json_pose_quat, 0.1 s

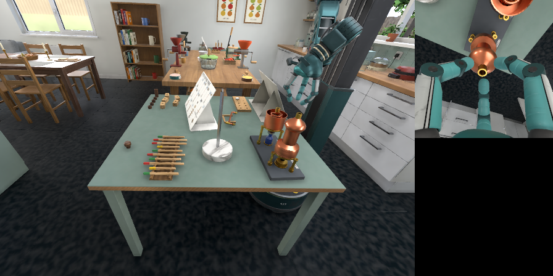R 257 481 345, 2 -1 -100, -100 -7 -2, 37, tips 0 -26 152, 23 13 152, -23 13 152. Base. Camera 534 1176 594, 9 -82 -57, -99 -13 4
{"arm": {"position": [0.257, 0.481, 0.345], "rotation": [0.002, -0.731, 0.683, -0.013], "gripper": 0.037, "thumb": [0.000, -0.026, 0.152], "index": [0.023, 0.013, 0.152], "middle": [-0.023, 0.013, 0.152]}, "base": [0.000, 0.000, 0.000]}

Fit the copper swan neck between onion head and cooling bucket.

{"arm": {"position": [0.283, 0.435, 0.354], "rotation": [-0.001, -0.727, 0.687, -0.013]}}
